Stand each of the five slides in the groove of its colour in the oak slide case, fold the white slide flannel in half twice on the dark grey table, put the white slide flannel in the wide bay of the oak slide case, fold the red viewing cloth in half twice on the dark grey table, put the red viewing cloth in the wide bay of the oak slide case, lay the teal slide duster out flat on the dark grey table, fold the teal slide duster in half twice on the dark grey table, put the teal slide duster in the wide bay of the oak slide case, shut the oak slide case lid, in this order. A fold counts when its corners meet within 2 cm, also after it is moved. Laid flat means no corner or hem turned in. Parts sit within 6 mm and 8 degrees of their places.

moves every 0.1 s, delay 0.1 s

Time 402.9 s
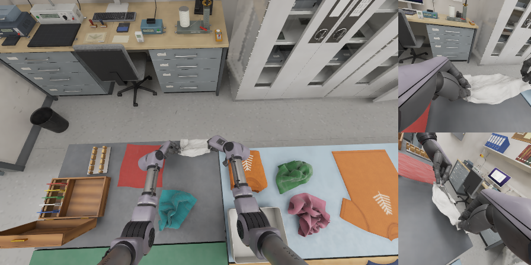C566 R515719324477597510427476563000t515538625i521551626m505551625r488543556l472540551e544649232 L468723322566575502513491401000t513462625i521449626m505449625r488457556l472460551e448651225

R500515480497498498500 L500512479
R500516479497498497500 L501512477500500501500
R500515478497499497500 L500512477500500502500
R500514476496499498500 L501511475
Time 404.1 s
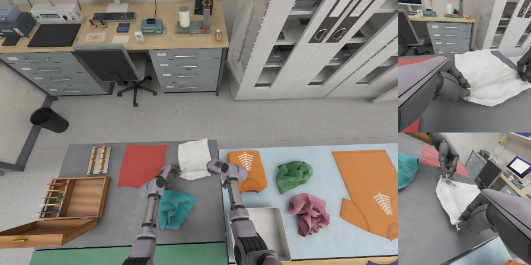C565 R516736293487599494421493561000t515538625i521551626m505551625r488543556l472540551e540652213 L468735291561579502511494401000t513462625i521449626m505449625r488457556l472460551e450653199

R500505479497498498500 L500502479501501501500
R500505481497498498500 L500502482500500501500
R500504485498499498500 L500502485500500501500
R500504491 L500501491
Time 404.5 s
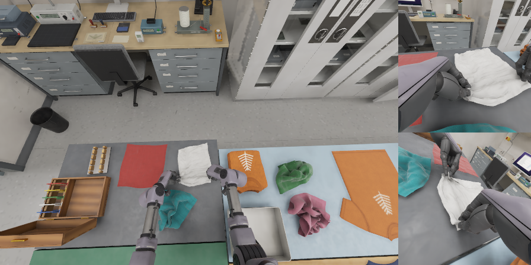C566 R516738284490599490419498559000t515538625i521551626m505551625r488543556l472540551e539652208 L468736282559581502511495401000t513462625i521449626m505449625r488457556l472460551e451652191

R500505496
R501505501
R501504502
R500503500
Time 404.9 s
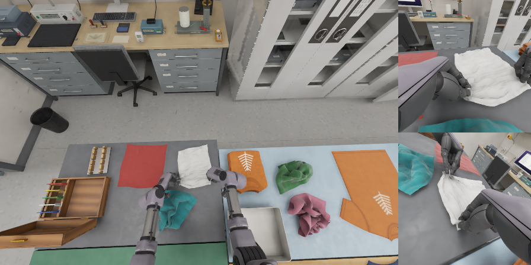C565 R516740283491599490419499559000t515538625i521551626m505551624r488543556l472540551e539652207 L468737281559581502510495401000t513462625i521449626m505449625r488457556l472460551e451652189

hold
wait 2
Lt504475489i499512495m500508495r500500501
Lt502493496i500497500m500494499r500502504l500501503
Lt502515499i502482500m500481500r500500506l500501506
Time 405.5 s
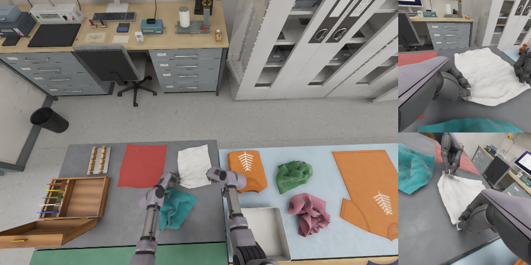C565 R516740283491599490419499559000t515538625i521551626m505550624r488543556l472540551e539652207 L468737281559581502510495401000t513461625i521448626m505449625r488457556l472460551e451652189

Lt501523500i502478500m500477501r500502508l500501506
Lt500524501i502482499m500480501r500502507l500501505
Lt500512500i501488499l500501503
Lm500496500
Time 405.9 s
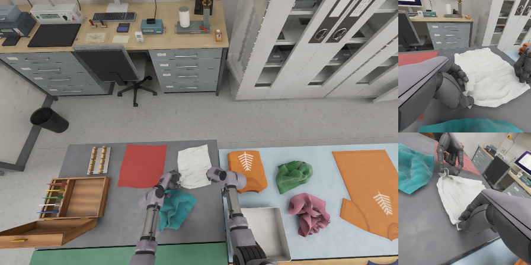C565 R516740283491599490419499559000t515538625i521551626m505550624r488543556l472540551e539652207 L468737281559581502510495401042t515483625i523426626m505424625r489460566l473462558e451652189

Li500497500
hold
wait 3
Rt503525489i499488495m500493496r500499501l500500501 L496497500502506502500
Rt501508496i500502500m500506500r500498504l500499504 L492494501503511504500
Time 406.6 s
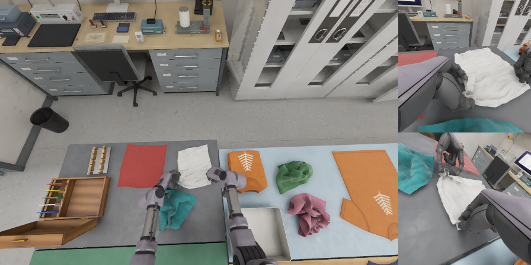C565 R516740283491599490419499559000t515538625i521551626m505550624r488543556l472540551e539652207 L468737281559581502510495401048t515485624i523422625m505422625r489460566l473462559e451652189

Rt500487499i502519500m500520501r500499505l501497506 L490492503503512504500
Rt500480499i502525500m500523501r500498507l500499505 L492493503503513504500
Rt500478501i502523498m500519501r500498507l500499505 L494494504504513504500
Rt500489500m500513500r500499505 L496495505504513504500
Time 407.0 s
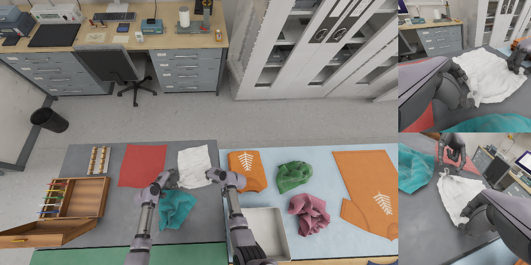C565 R516740283491599490419499559023t515528624i522565626m505567624r489541561l473538556e539652207 L464734281554584496493500400048t515485624i523422625m505422625r489460566l473462559e446652191

Ri500503499m500509500 L496495506503513504500
Ri500499500m500506501 L496495508503513504500
L497495510504512503500
L497495510504512504500
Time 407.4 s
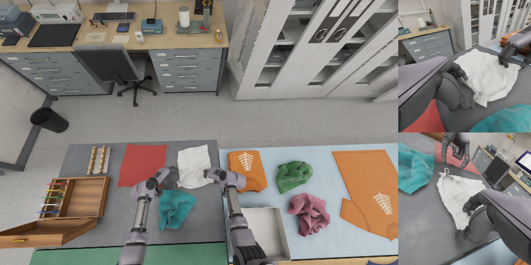C565 R516740283491599490419499559045t515518624i523576625m505579624r489540566l473538559e539652207 L462732284547588491474504404048t515485624i523422625m505422625r489460566l473462559e443653195

Rm500500501 L497495512504513504500
R500500500 L497496513503513504500
R500494500501499501500m500499500 L498496513503513504500
R500489500501498502500m500498500 L499496513503513504500
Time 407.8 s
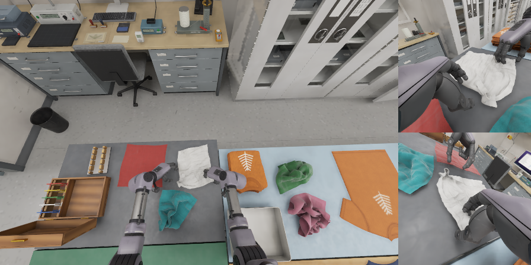C565 R516740283491599490419499559045t515517624i523576625m505580625r489540566l473538560e539652207 L461730289540591488456507411048t515485624i523422625m505422625r489460566l473462559e441653202

R500488501502497502500m500497500 L499497513504512504500
R498491503502496503500 L499498514504512504500
R496494506502496503500m500498500 L499498512503513504500
R493494512502496503500 L500498512503513504500
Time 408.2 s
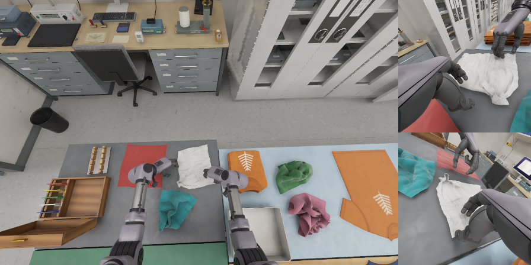C565 R516736283488599492417494555044t515517624i523576625m505577625r489540566l473538560e540652206 L460729294532594486439509421048t515485624i523422625m505422625r489460566l473462559e440653211

R490494518503495503500 L500499512504513504500
R487495522503495504500 L501500512504513504500
R486497525503495504500 L501500511503512504500
R486497527503495504500 L501499511503512504500
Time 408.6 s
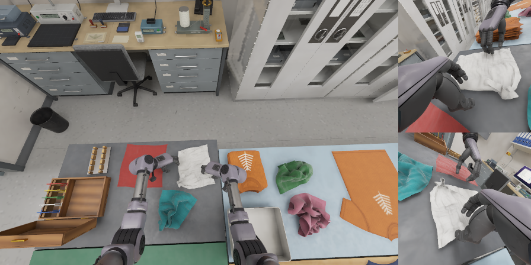C565 R511734290484599495414488549044t515517624i523576625m505576625r489540566l473538560e540652212 L460729299523596486424509435048t515485624i523422625m505422625r489460566l473462559e441652220

R488497528503496503500 L500499512504513504500
R490499526503496503500 L501500511504513504500
R493500523503495503500 L501500511503513505500
R496502521502495503500 L502500511503513505500
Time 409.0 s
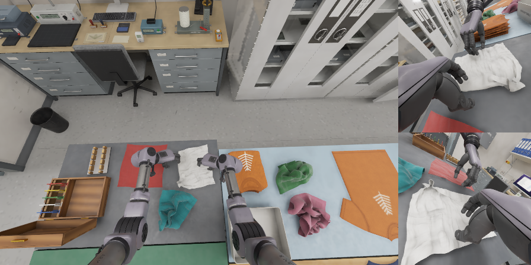C565 R506733302479598498411482542044t515517624i523576625m505576625r489540566l473538560e540650226 L460729304515598487413507451048t515485624i523422625m505422625r489460566l473462559e442650229

R497504519502496503500 L502499512504512504500
R497505517502497503500 L502500511504512504500
R498505515502497503500 L501500511503513504500
R499505514502497502500 L502500511503512504500
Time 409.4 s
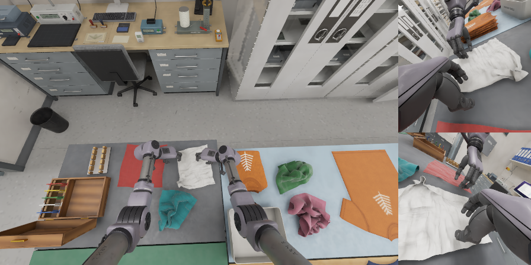C565 R504734310475597499410477536044t515517624i523576625m505576625r489540566l473538560e542647239 L460729309506599491405503468048t515485624i523422625m505422625r489460566l473462559e445647238

R500503509 L502499508502507502500
hold
hold
hold
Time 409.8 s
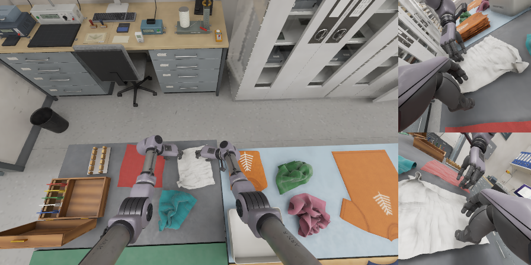C565 R504736314473596501409475533043t515517624i523576625m505576625r489540566l473538560e543643248 L461728312502600493402501479048t515485624i523422625m505422625r489460566l473462559e446644243

hold
R500500500
Lt509515500i501489500m500490501r500501504
Li501492500m500489501r500499506
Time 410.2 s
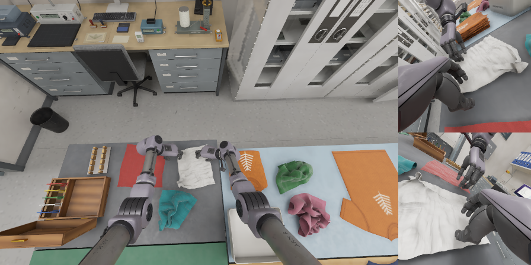C565 R504736314473596500409475533043t515517624i523576625m505576625r489540566l473538560e543643248 L461728312502600493402501479048t515485624i523422625m505422625r489460566l473462559e446644243

Lt510513500m500489501r500499506
Lt511506499i500498501m500489500r500498506
Lt511502499m500489500r500498506
Lt511501498i500498500m500490499r500498506
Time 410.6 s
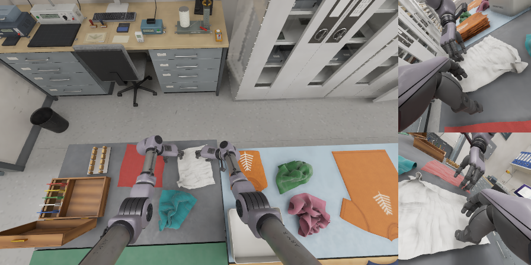C565 R504736314473596500409475533043t515517624i523576625m505576625r489540566l473538560e543643248 L461728312502600493402501479075t528501624i524413626m505408627r489459574l473462559e446644243

Lt511500498i500496500m500493499r500497506
Lt511500498r500497506
Lt511500497r500497506
Lt511500497i500498500r500496506
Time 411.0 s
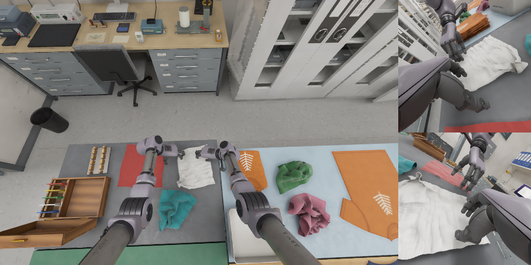C565 R504736314473596500409475533043t515517624i523576625m505576625r489540566l473538560e543643248 L461728312502600493402501479083t543501622i525409626m505397626r489456582l473462559e446644243

Lt511500497i500498500r500496506
Lt511499496i500498500r500496506
Lt511499496i500498500r500495505
R500501500 L502500497t510499496i500498500r500495505
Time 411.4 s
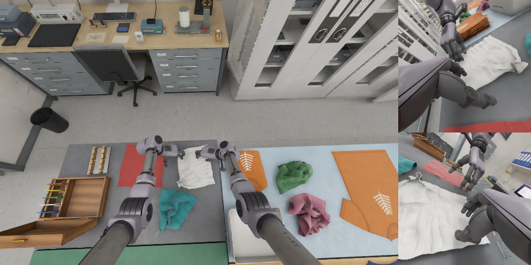C565 R504736314473596500409475533043t515517624i523576625m505576625r489540566l473538560e543643248 L461728312502600493402501479084t557501618i525406626m505397626r488451590l473462559e446644243

R500503500 L504500491500498500500t510499495i500498500r500495505
R500505500 L507500486500496500500t510498495i500498500r500494505
R501506500 L508501483500495500500t510498495i500498500r500494505
R500506500 L509501482500495500500t510498494i500497500r500494505
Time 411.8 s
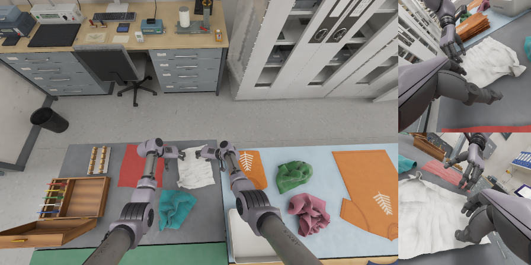C565 R503737314473596500409475533043t515517624i523576625m505576625r489540566l473538560e543642250 L462728309502600493403500476084t571499612i525404626m505397626r488445597l473462559e447647238

R500505500 L510502480500495500500t509498494i500497500r499493504
R500504500 L509502479500494500500t509498493i500496499r499493504
L508502479500494500500t509497493r499493504
L507503479500494500500t509497493i500497499r499492503
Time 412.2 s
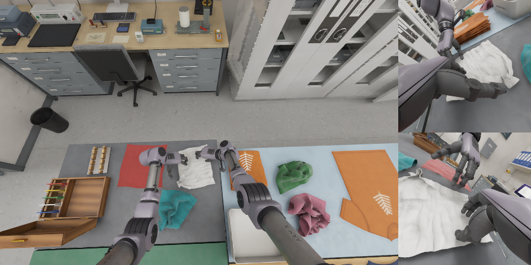C565 R504739314473596500409475533043t516518624i523576625m505576625r489540566l473538560e544639255 L466729300503600493405500468084t583497604i525399626m505397626r487436603l473462559e451650226

Rt499499501 L507504478500494500500t508497493i500495499r499493503
L505504479500494500500t508497493r500495503
L504504480500494500500t508497492i500499500
L503506481500494500500t507497492i500502501r500498502
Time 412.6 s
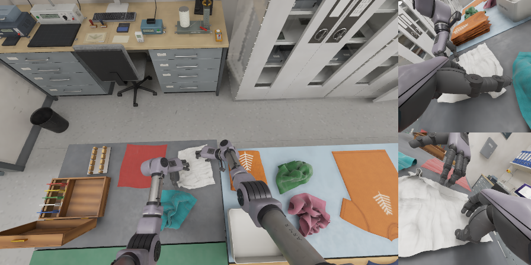C565 R504739314474596500409475533042t516519624i523576625m505576625r489540566l473538560e544638256 L469730291503600494408500460081t595493595i526396625m505397626r487427607l473462559e454652214

L503509482500495500500t507496492r500498502
Rt498497500 L502511485500495500500t506496492i500501500r500498502
L501510488500496500500t506496491r500498502
L500507491500497500500r500498502
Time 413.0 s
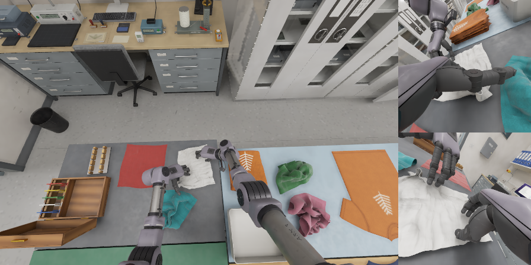C565 R504739314474596500409475533042t516519624i523576625m505576625r489540566l473538560e544638256 L470734284504600494412500452076t604488584i526398626m505397626r486424610l473462559e456653206

Rt498497500 Lr500498502
Rt498497500 L500501499r500498502
Rt498496501 Lr500497502
Lr500497502
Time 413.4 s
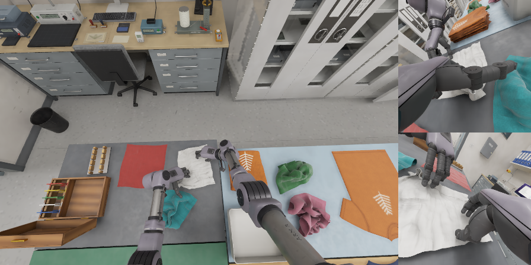C565 R503739314474596500409475533042t515519624i523576625m505576625r489540566l473538560e544638256 L470736282504600494413501450073t608486578i526398625m505397626r486422613l473462559e456653204

L501502501r500497502
Rt498496500 L503506501r500497502
L504508501r500497502
L503508500r500497502
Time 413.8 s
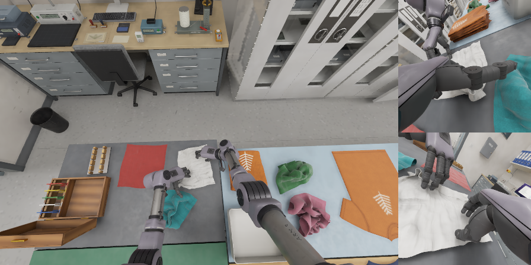C565 R503739314474596500409475533042t515518625i523576625m505576625r489540566l473538560e544638256 L471738282504600494413500450073t608486578i526398625m505397626r486417616l473462559e456653205

Rt498495500 L501506500r500497502
L500505499r500497501
L495502497r500497501
L489501495r500497501
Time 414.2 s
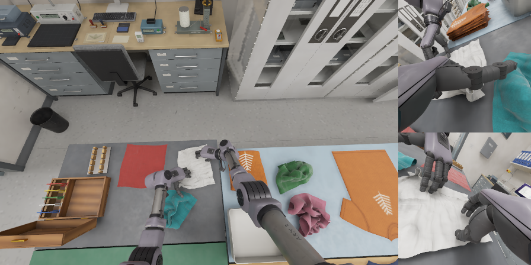C565 R503739314474596500409475533043t515518624i523576625m505576625r489540566l473538560e544638256 L472740282504600494413501450073t608486578i526398625m505397626r486413618l473462559e456652206

L485500494r500497501
L485500494r500497501
L485500494r500497501
L485501493r500497501
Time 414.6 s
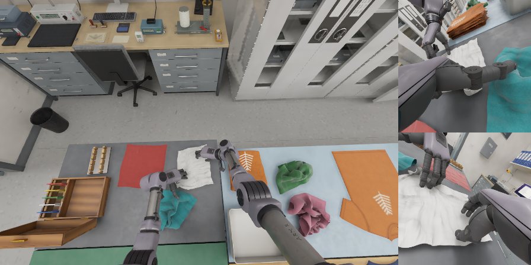C565 R503739314473596500409475533043t515518624i523576625m505576625r489540566l473538560e544638256 L465740279504600494413501450074t608486578i526398625m505396625r485409619l473462559e452653204

L485500494r500497501
L484500493r500497501
L484501493r500497501
L483501493r500497501
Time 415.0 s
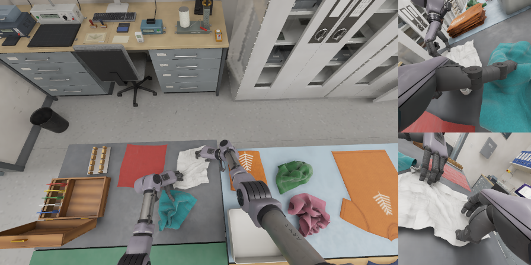C565 R503739314473596500409475533043t515518624i523576625m505576625r489540566l473538560e544638256 L459740277504600494413501450075t608486578i526398625m505394625r485405621l473462559e447653201

Rt499495501 L485500495r500497501
L485500494r500496500
L489500494r500496500
L494500497
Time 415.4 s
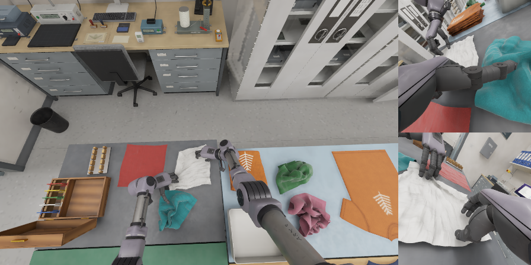C565 R503739314473596500409475533043t515518625i523576625m505576625r489540566l473538560e544638256 L452740274504600494413501450074t608486578i526398625m505396625r484400622l473462559e442653199

hold
hold
R501502497
hold
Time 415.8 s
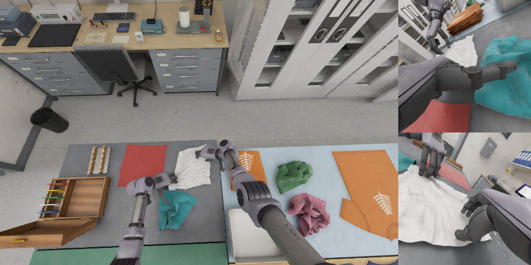C565 R503739314474596500409475533043t515518625i523576625m505576625r489540566l473538560e544638256 L452740274504600494413501450074t608486578i526398625m505396625r484398622l473462559e440653199

hold
Rt498495500 Lr501510501
Lr501511502
Lr501511501
Lr501511500
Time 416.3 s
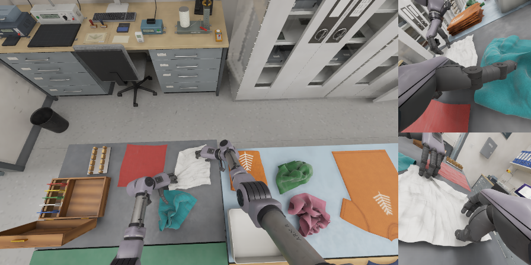C565 R503739314474596500409475533043t515518624i523576625m505576625r489540566l473538560e544638256 L452740274504600494413501450074t608486578i526398625m505396625r485406623l473462559e440653199

Lr501511500
Lr501511499
Lr501511499
Lr501511498
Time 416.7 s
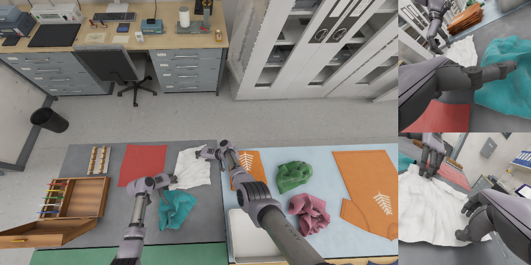C565 R503739314474596500409475533043t515518624i523576625m505576625r489540566l473538560e544638256 L452740274504600494413501450074t608486578i526398625m505396625r486420623l473462559e441653199

Lr501510498
Rt499494500 Lr501510497
Lr501510497
Lr501510496
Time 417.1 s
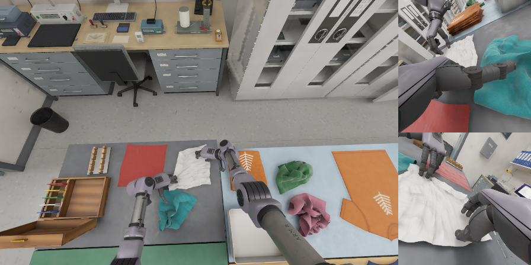C565 R503739314474596500409475533043t515518624i523576625m505576625r489540566l473538560e544638256 L452740274504600494413501450074t608486578i526398625m505396625r487433620l473462559e441653199

Lr501509496
Lr501509496
L499500505500497500500r501509495
L498499510500493500500r501509495
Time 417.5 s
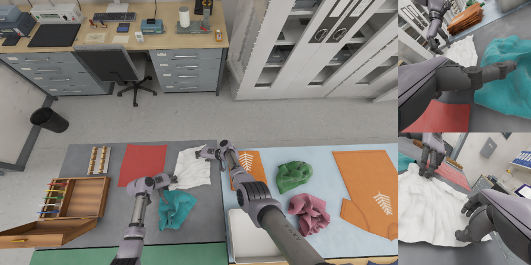C565 R503739314473596500409475533044t515517624i523576625m505576625r489540566l473538560e544638256 L452740274504600494413501450074t608486578i526398625m505396625r488446615l473462559e441653199

Rt499495501 L497499513500491500500r501508494
L498500512500491500500r501508494
L498500512500491500500r501507494
Rt499495500 L498500513500491500500r500507494
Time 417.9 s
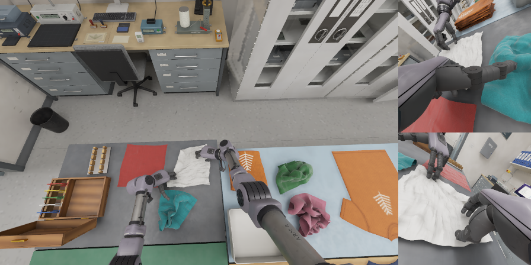C565 R503739314473596500409475533043t515517624i523576625m505576625r489540566l473538560e544638256 L451740279505600495420500440074t608486578i526398625m505396625r489457607l473462559e441653200

L499500513500492500500r500507493
L500500513500491500500r500506493
R501502497500500501500 L502500513500491500500r500506493
L503500513500492501500r500505493
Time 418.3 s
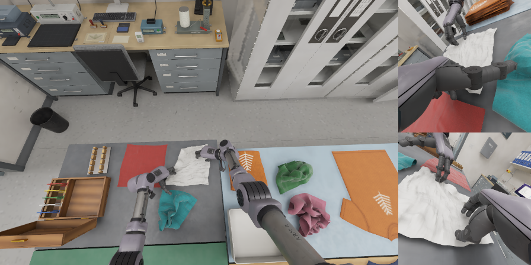C565 R503739314474596500409475533043t515517624i523576625m505576625r489540566l473538560e544638256 L450740285506600495428500430074t608486578i526398625m505396625r490466599l473462559e442653203

Rt500496501 L503500513500491501500r500505492
L503500512500491500500r500503494
L503500513500491500500r500502495
R501502497 L503500514500492500500r500500496
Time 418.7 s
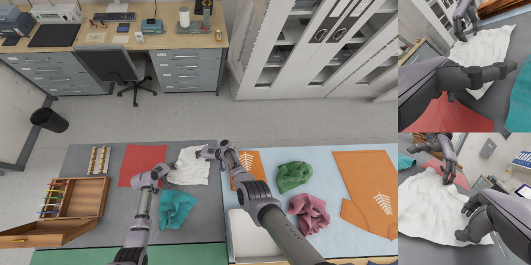C565 R503739314473596500409474533043t515518624i523576625m505576625r489540566l473538560e544638257 L451740291506600495438500421074t608486578i526398625m505396625r490472589l473462559e444653206

L504500514500492500500r500500497
L504500513501491500500r500500497
Rt499496500 L504500513501491500500r500500497
L503500513500492501500r500499497
